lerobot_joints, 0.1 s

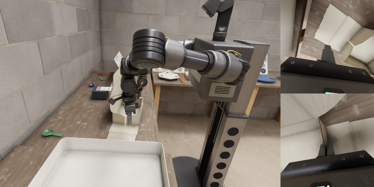R joints 92 14 -123 108 -60 -35 4, 531 -130 25, 45 -1 -89, -3 -100 0, 3. L joints 106 28 -123 110 -60 8 5, 479 216 107, -5 -3 -100, 27 -96 2, 0. Torso joints 714. Base. Camera 398 924 581, 4 -91 -41, -100 -7 5
{"right_j1.pos": 91.7, "right_j2.pos": 13.5, "right_j3.pos": -123.3, "right_j4.pos": 108.2, "right_j5.pos": -59.6, "right_j6.pos": -34.6, "right_j7.pos": 4.4, "right_grip.pos": 2, "left_j1.pos": 106.3, "left_j2.pos": 27.9, "left_j3.pos": -123.4, "left_j4.pos": 110.5, "left_j5.pos": -60.1, "left_j6.pos": 8.1, "left_j7.pos": 5.3, "left_grip.pos": 0, "t1.pos": 713.8, "forward.pos": 0.0, "left.pos": 0.0, "turn_left.pos": 0.0}

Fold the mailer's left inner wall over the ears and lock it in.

{"right_j1.pos": 90.1, "right_j2.pos": 13.3, "right_j3.pos": -124.5, "right_j4.pos": 107.6, "right_j5.pos": -58.5, "right_j6.pos": -37.4, "right_j7.pos": 3.6, "right_grip.pos": 3, "left_j1.pos": 104.6, "left_j2.pos": 31.7, "left_j3.pos": -125.7, "left_j4.pos": 106.4, "left_j5.pos": -59.9, "left_j6.pos": 5.3, "left_j7.pos": -15.5, "left_grip.pos": 0, "t1.pos": 711.9, "forward.pos": 0.0, "left.pos": 0.0, "turn_left.pos": 0.0}
